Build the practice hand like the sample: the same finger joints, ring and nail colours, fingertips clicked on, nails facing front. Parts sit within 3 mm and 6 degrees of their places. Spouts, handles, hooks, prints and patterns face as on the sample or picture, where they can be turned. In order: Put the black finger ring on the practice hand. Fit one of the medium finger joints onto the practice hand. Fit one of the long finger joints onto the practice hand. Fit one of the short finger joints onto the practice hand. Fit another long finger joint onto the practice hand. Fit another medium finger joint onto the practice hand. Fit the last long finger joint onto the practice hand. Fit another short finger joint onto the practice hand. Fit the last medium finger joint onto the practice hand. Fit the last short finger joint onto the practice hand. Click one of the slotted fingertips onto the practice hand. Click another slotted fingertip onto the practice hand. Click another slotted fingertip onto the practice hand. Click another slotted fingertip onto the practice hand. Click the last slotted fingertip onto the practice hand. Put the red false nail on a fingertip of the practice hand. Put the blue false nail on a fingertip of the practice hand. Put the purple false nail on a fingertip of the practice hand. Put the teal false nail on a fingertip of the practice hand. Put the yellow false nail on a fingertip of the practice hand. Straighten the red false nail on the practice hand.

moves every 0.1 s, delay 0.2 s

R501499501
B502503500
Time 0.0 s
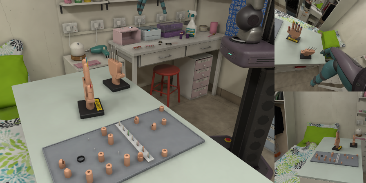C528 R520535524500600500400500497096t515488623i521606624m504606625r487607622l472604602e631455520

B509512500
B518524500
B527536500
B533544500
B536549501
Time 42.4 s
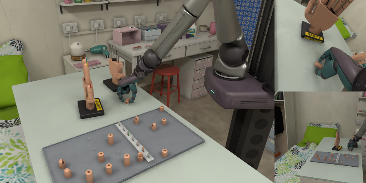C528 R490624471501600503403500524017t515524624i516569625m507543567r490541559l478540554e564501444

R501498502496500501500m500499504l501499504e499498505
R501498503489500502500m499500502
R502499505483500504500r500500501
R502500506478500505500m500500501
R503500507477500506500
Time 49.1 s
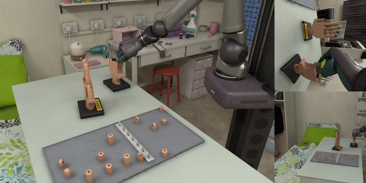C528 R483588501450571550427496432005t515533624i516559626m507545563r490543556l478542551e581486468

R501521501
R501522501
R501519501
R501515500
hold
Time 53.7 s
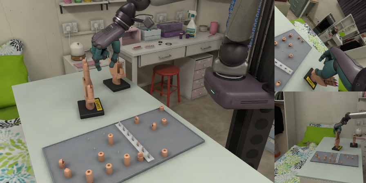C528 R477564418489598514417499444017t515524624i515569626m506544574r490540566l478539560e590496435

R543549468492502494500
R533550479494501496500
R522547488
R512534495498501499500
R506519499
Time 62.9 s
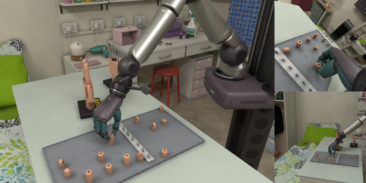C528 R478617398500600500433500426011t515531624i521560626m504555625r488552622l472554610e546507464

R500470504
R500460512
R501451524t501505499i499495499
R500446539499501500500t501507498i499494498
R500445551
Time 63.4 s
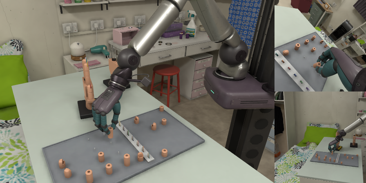C528 R478608398500600500433500426010t515532624i522560626m504554625r488551622l472554610e550504466

R500449560t501508498
R500453565500501500500t501509498i499493498
R500457568t501510497m500498499e533483531
R500460570i500492498
R500463572500501499500t501511497i500491497m500497499r500499500l500498500
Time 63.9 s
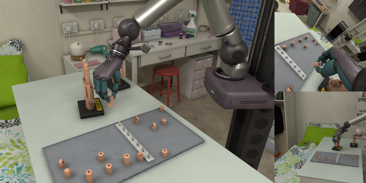C528 R478586421500600499432500427009t515533624i521560626m504554625r488551622l472554610e564493483

R500465573i500490497
R500468575500502499500
R500470575
R500472576
R500474577500501500500
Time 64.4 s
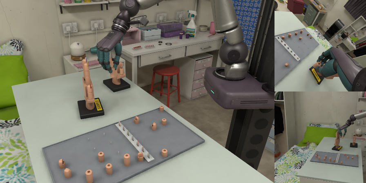C528 R478573447500600499431500428008t514534624i522560626m504553625r488550622l472552610e574489490

R500476577
R500479578500501500500t503510498
R500482578500502500500
R500486579
R501492573
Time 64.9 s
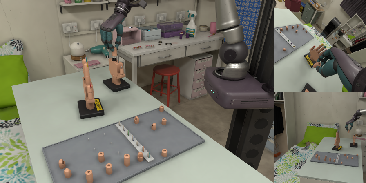C528 R478562478500600499430500429008t514534624i522560626m504553625r488550622l472552610e579488497

R501501564501501500500
R501508547
R501514528t503510496i498489496m501500500
R501513513
R501509504
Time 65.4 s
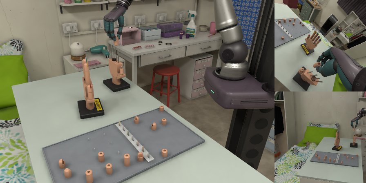C528 R477561507500600500428500430008t515534624i522560626m504553625r488550622l472552610e578492506

hold
Ri500490497
hold
hold
hold
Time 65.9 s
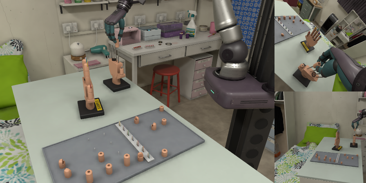C528 R477564509500600500428500430008t515534624i521560626m504553625r488550622l472552610e577492507

hold
hold
Ri499489496
hold
hold
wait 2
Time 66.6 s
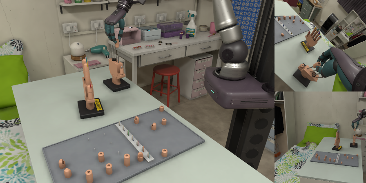C528 R477564509500600500428500430008t515534623i522560626m504553625r488550622l472552610e577492507

hold
R503503500496500500500
R504506501494500501500
R504510502494500501500
R503512501
R502518500
R502523499
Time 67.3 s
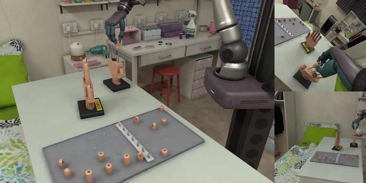C528 R478566509500600495428496431008t515534623i522560626m504553625r488550622l472552610e577493509

R502528500
R501529500t501510498i499489496m500501501
R501529500
R501527500
R501522500
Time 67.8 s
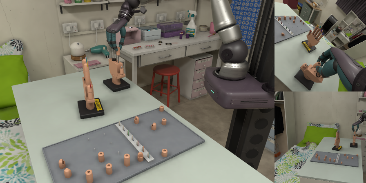C528 R478575509500600494428496431008t515534624i522560626m504553625r488550622l472552610e576494511

R501516499
R501509499
hold
hold
hold
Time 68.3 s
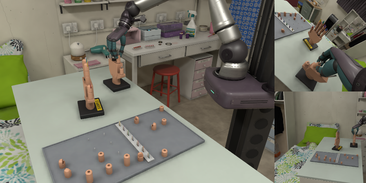C528 R478583509500600494428496431008t514533624i521560626m504554626r488550622l472552610e573496514

R501500500t502508498i499492498
Rt501503499i500497499
Rt500499500i500501500m500501500r500501500l500501500
Rt500496500i500503500m500503500r500504500l500504500
Rt500495500i500505500m500506500r500506500l500506500
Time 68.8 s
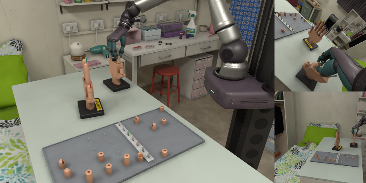C528 R478584509500600494428496431009t514533624i522561626m504554626r488550622l472552610e573496514

Rt501491500i500508499m500514500r500513500l500514500
Rt501496500i500504499r500510499
Rm500507500r500510500l500508500
Ri499499500r500506500l501505500
hold
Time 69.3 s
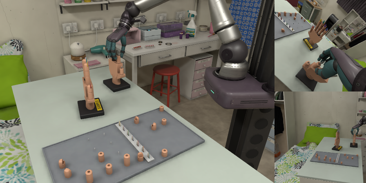C528 R478584509500600494428496431027t515526624i522568625m504567625r488562621l472565610e573497514

hold
R501498500
R501496500
R501488500
R502479499500499500500
R507473492500498500500
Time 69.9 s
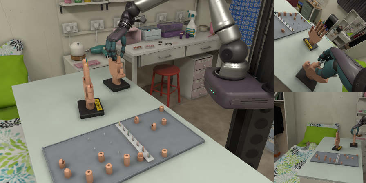C528 R478583509500600494428496431026t515526624i521567625m504567625r488567622l473569610e574496514

R515473483500496500500
R527482468501492500500
R538492456501489500500
R546504446501487500500
R549511442501486500500
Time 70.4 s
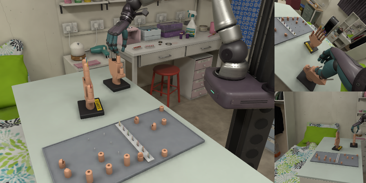C528 R482575505500600494431496428026t515526624i521567625m504567625r488567622l473569610e578493509

R550518441502486500500
R549523442502486500500
R549528443502486500500
R548531444501486500500
R547535446501486500500
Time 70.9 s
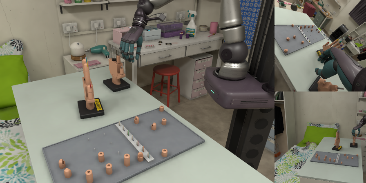C528 R500579482500600497446498416026t515526624i521567625m504567625r488567622l473569610e589486498

R545539448501487500500
R542546452501488500500
R538550457501489500500
R530550466500491500500
R522546476500494500500
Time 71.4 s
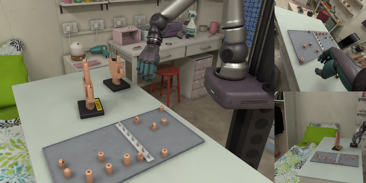C528 R520596458500600499464500407026t515526624i521567625m504567625r488567622l473569610e589486495

R513537487
R507528494
R503516498
R502508500
hold
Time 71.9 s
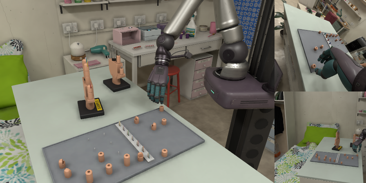C528 R527613450501600500470500404026t515526624i521567625m504567625r488567622l473569610e577491503

hold
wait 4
R500499501
hold
hold
hold
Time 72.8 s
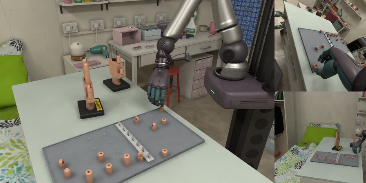C528 R527614450501600500470500405026t515526624i521567625m504567625r488567622l473569610e576491504

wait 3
R501504501
R501508502
R501512502
R501514501t500505500i500495500m500495500r500495500l500495500
R501514500
R501513500t500505500i500495500m500495500r500495500l500495499
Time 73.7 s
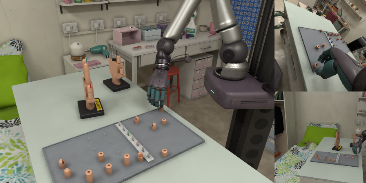C528 R527616450501600500470500405026t515526624i521567625m504567625r488567622l473569610e574493506

Rt500504500i500495500m500495500r500495500l500494499
Rt500503500i500495500m500495500r500495500l500495500
Rt500499500i500500499m500495500r500495500l500496500
Rm500494500r500495500l500496500
Ri500501500m500497500r500495500l500495500
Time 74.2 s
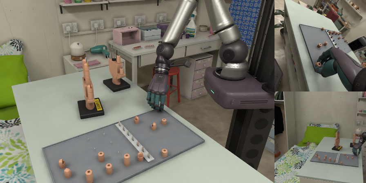C528 R527621450501600500470500405013t515532624i521561626m504559626r488560622l473560609e570496509

Rt500506499i500496500m500500499
Rt500508498i500494499m500500498l500498500
Rt500507499i500495499m500500499
R501495500t501507498i500494498m500499499
R500488501t501508498
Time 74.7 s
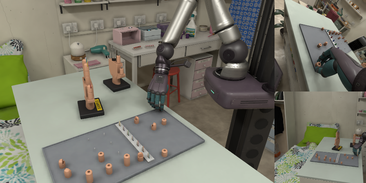C528 R527621450501600500470500405012t515532624i521561626m504557625r488553622l473555609e570496509

R498474503m500498499
R495460507500501500500i499493498r500499500
R489447515500503500500m500498500
R481439524500506500500t502509498
R473437533500508500500t502510498i500492498
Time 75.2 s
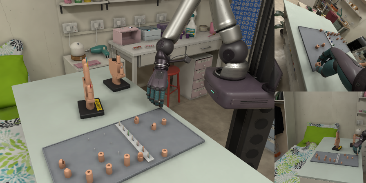C528 R526612452501600500470500405010t515533624i521561626m504556624r488553622l472555609e580489502

R467438541500510500500t502511497i500491497
R463442546500511500500t501511497i499490497m500498499r500499500l500499500
R460446550500512500500
R458451552500512500500
R456454554500513500500
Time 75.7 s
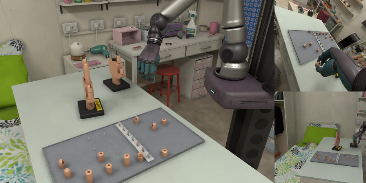C528 R514588466500600499458500409009t515534624i521561626m504555625r488552622l472554609e593484492

R454458556500514499500
R453462558501514500500
R452467559501514500500
R452472559501514500500
R455480555500514500500
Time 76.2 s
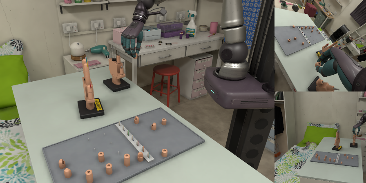C528 R496570488501600500442500418009t515534624i521561626m504555625r488551622l472554609e588487499

R461492548500512500500
R472504536500509500500
R483512521
R493513510501503501500
R498509503
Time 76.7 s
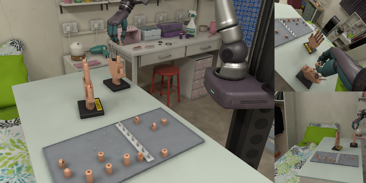C528 R480564507501600499430500428009t515534624i521561626m504555625r488551622l472554609e579492507

hold
hold
hold
Rt502511497i500489497m500499501
hold
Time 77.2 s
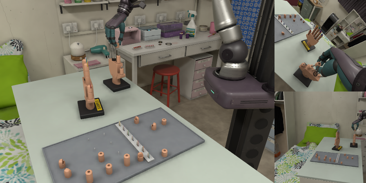C528 R478568509500600500428500430009t515534624i521561626m504555625r488551622l472554609e577493509

hold
hold
R502499499
hold
hold
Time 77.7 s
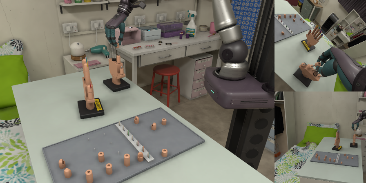C528 R478568509500600500428500430009t515533624i522560626m504555626r488551622l472554609e577493508

hold
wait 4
R502503500497500501500
R502506501496500501500
R503511501496500501500
R502513500
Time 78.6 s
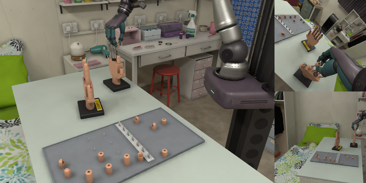C528 R478569509500600499428499430009t515533624i522560626m504555626r488551622l472554609e577493508

R502517500
R501519500
R501519500
R501515500
hold
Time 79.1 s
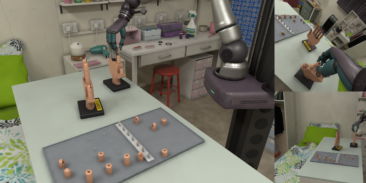C528 R478576509499600496428497430009t515533624i522560626m504555626r488551622l472554609e576494512

hold
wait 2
Rt501506498i499494498
Rt500499500i500499500m500500501
Rt500498500i500502500m500502500r500502500l500502500
Rt500496500i500504500m500505500r500505500l500505500
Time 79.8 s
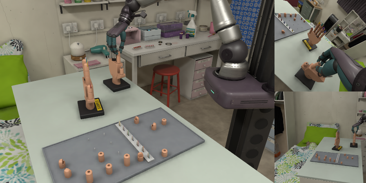C528 R479578509499600496428497430010t515533624i521561626m504555626r488551622l472554609e575495512

Rt500492500i500508499m500513500r500511500l499513500
Rm500511499r500509499l500513500
Rt500497500i500503499m500507499r500511500l500510500
Rt500501500
Ri499498500
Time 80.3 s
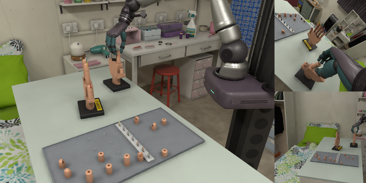C528 R479578509499600496428497430028t515525625i522568626m504567626r488561621l472566609e575495512

R501498500
R501492500
R501482499
R500471493
R500463481
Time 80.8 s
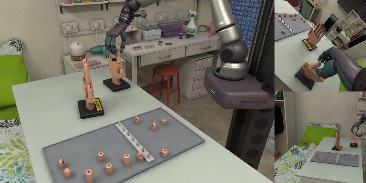C528 R478577509499600496428497430025t515527625i521567625m504567625r488567622l472569609e576494512

R498462463
R497468444500499500500
R496478429500498500500
R496489421
R496496418
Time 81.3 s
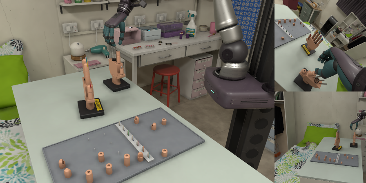C528 R477564497499600496429497430025t515527625i521567625m504567625r488567622l472569609e579490503

R496502418501499500500
R496507418
R496510418501498500500
R496513418
R496514419
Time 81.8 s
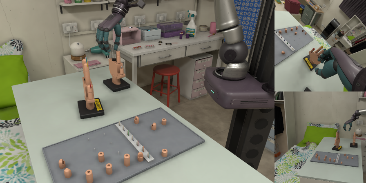C528 R475563467500600497430498429025t515527625i521567625m504567625r488567622l472569609e577489496

R496516420500499501500
R496518420500499501500
R496520420500498500500
R496522420
R496523421
